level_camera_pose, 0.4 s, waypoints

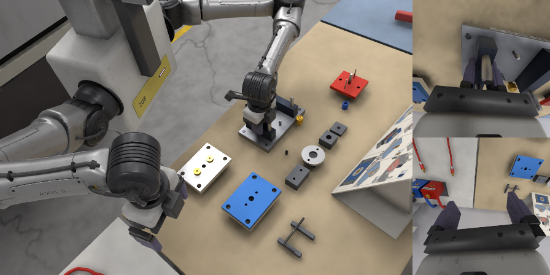R -165 597 276, 0 100 0, 40 0 91, 94. L 33 915 706, 0 100 0, 67 0 74, 24. Base. Camera 967, -12 80 59, 99 15 0
R459649319500600500540500591094 L508729426500600500567500574024 B500500500

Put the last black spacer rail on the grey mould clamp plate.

L508729426500600500567500574036
